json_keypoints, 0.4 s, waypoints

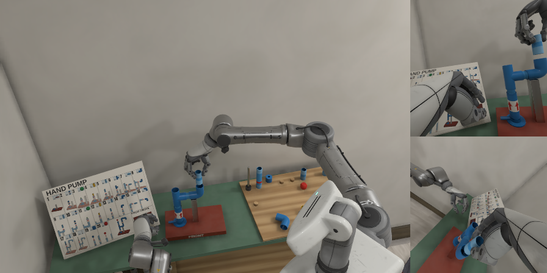R 753 -115 294, 0 1 -100, 52 86 0, 18, tips 16 32 134, 26 66 136, 6 67 135, -11 47 60. L 767 104 139, 37 -58 -72, -86 9 -51, 12, tips 16 -37 134, 26 -64 135, 6 -65 135, -11 -44 71. Base. Camera -209 504 1300, 67 -46 -58, -60 -80 -6
{"right": {"points": [753.1, -115.5, 414.0, 742.7, -131.0, 294.0, 762.4, -98.4, 294.1], "thumb": [15.5, 31.9, 133.8], "index": [26.0, 65.5, 135.7], "middle": [6.4, 66.9, 135.2], "ring": [-10.7, 46.7, 60.4]}, "left": {"points": [722.5, 173.3, 226.1, 753.2, 104.9, 131.2, 780.5, 102.2, 147.3], "thumb": [16.3, -36.6, 134.1], "index": [25.5, -64.4, 135.5], "middle": [6.4, -65.0, 135.2], "ring": [-10.7, -43.7, 71.0]}, "base": [0.0, 0.0, 0.000]}

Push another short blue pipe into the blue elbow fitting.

{"right": {"points": [752.5, -116.4, 411.1, 746.3, -125.3, 291.1, 758.3, -105.5, 291.2], "thumb": [16.0, 54.0, 126.8], "index": [23.5, 53.1, 131.6], "middle": [5.9, 56.3, 131.2], "ring": [-10.7, 46.0, 60.7]}, "left": {"points": [722.3, 172.8, 226.4, 752.9, 104.5, 131.3, 780.4, 101.7, 147.5], "thumb": [16.1, -36.4, 134.1], "index": [25.5, -64.5, 135.5], "middle": [6.4, -65.1, 135.3], "ring": [-10.7, -43.6, 70.3]}, "base": [0.0, 0.0, 0.001]}
